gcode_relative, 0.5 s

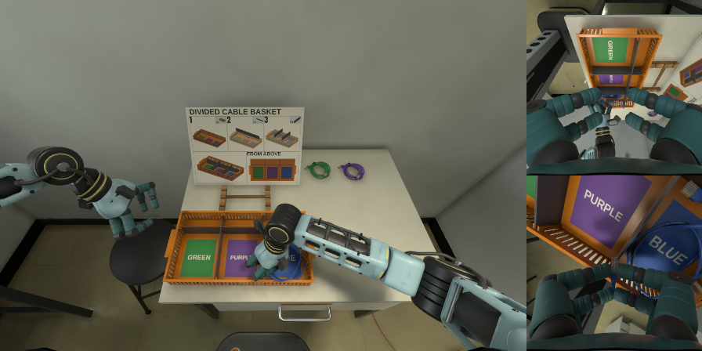R 325 -5 839, -15 18 -97, 50 -84 -23, 2, tips 19 -9 108, 19 9 107, -19 5 110, -19 -6 110. L 394 273 1007, 0 -42 -91, 100 0 1, 27, tips 19 22 109, 19 -22 109, -19 -22 109, -19 22 109. Base. Head 0 52. Camera 128 2 1514, 62 0 -79, 0 -100 0

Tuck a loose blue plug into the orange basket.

T1 G91 G1 X-0.2 Y1.6 Z0.3 A0.2 B0.6 C-1.7 S0.0
T1 M100 (thumb) 0.0 -3.7 2.8
T1 M100 (index) 0.0 4.9 3.6
T1 M100 (middle) 0.0 4.1 4.6
T1 M100 (ring) 0.0 -4.9 4.9
T2 G91 G1 X0.0 Y0.0 Z0.0 A0.0 B0.0 C0.0 S27.3
